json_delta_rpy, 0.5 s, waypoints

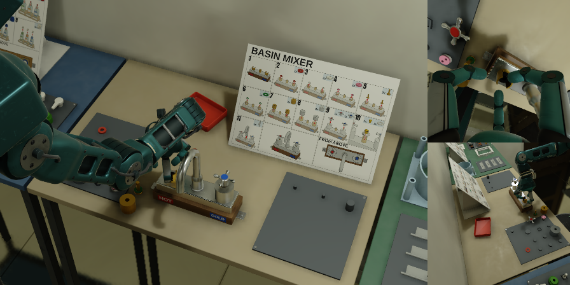R 539 69 90, 0 0 -100, 18 -98 0, 40, tips 0 -33 141, 23 13 136, -23 13 136. Base. Camera -327 -645 1383, 57 37 -73, 55 -84 0

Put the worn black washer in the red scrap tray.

{"arm": {"position": {"x": 0.3, "y": 0.1, "z": -21.4}, "rotation": {"roll": -0.1, "pitch": -0.1, "yaw": -0.1}, "grip": 0.25, "thumb": {"thumb_x": 0.0, "thumb_y": 4.9, "thumb_z": -4.8}, "index": {"index_x": 1.4, "index_y": 0.2, "index_z": 0.3}, "middle": {"middle_x": 0.3, "middle_y": -0.5, "middle_z": -0.2}}}
